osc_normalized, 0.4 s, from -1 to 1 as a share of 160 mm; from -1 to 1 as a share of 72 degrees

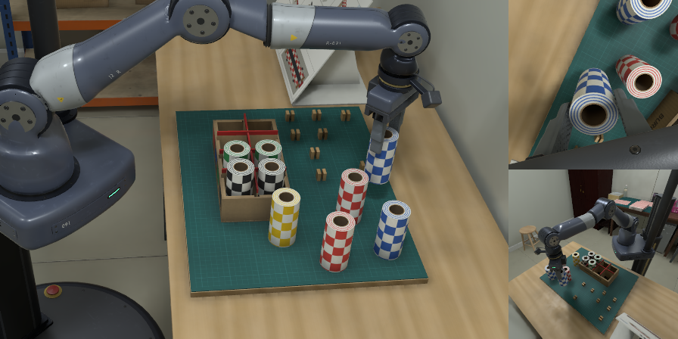R 573 400 1028, 0 1 -100, -2 -100 -1, 50. Base. Camera 1031 -662 1861, -44 63 -63, 79 61 6

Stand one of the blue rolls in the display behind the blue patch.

[-0.550, -0.173, 0.256, 0.000, 0.000, 0.000, 0.15, 0.000, 0.000, 0.000]
